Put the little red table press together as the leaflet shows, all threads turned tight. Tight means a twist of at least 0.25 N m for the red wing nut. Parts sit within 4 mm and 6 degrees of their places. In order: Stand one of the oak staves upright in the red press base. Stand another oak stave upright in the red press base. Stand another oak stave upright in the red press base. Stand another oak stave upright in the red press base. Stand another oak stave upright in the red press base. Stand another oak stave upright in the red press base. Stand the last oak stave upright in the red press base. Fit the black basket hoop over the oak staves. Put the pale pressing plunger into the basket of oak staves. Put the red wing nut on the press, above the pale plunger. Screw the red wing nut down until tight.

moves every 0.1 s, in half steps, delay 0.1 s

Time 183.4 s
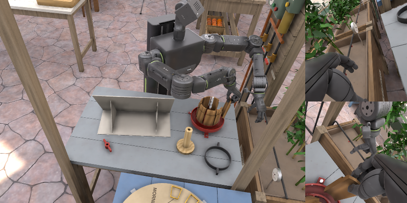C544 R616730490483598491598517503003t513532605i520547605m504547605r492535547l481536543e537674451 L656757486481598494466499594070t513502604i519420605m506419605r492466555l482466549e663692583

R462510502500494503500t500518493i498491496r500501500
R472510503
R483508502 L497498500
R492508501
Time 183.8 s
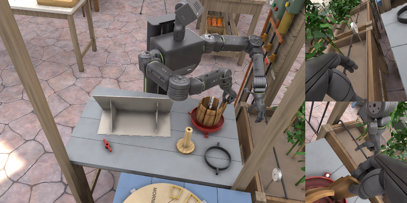C544 R610732490482598491598518506003t512532605i520547605m504547605r492536547l481536543e534675449 L656757486481598494466499594070t513502604i519420605m506419605r492466555l482466549e663692583

R496508502
R499506504500496500500
R501504506500494500500
R495502506501490496500
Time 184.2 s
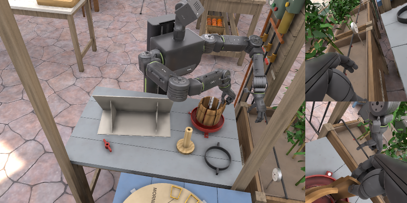C544 R609734490482598491598519506003t512531605i520547604m504547605r492536547l481536543e533676449 L656757486481598494466499594070t513502604i519420605m506419605r492466555l482466549e663692583

R489500507500490490500
R482500503502492488500
R481500498503496487500
R481500495504498488500
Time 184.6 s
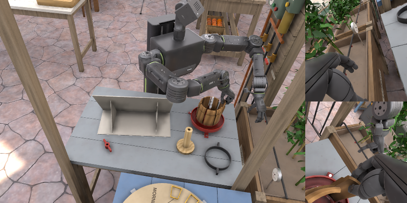C544 R609735491486599490598515512003t512532605i520547604m504547605r492536547l481536543e531677448 L656757486481598494466499594070t513502604i519420605m506419605r492466555l482466549e663692583

R484502495506500487500
R485502493507502488500
R486504489510502490500
R487502487510502490500
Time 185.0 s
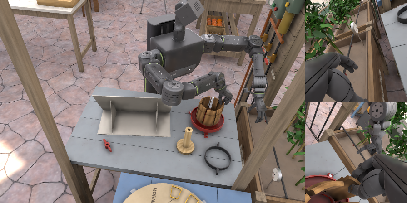C544 R606735490493599492599508513003t512532605i520547604m504547605r492536547l481536543e526679445 L656757486481598494466499594070t513502604i519420605m506419605r492466555l482466549e663692583

R487504487511502493500
R491502492507502495500
hold
hold
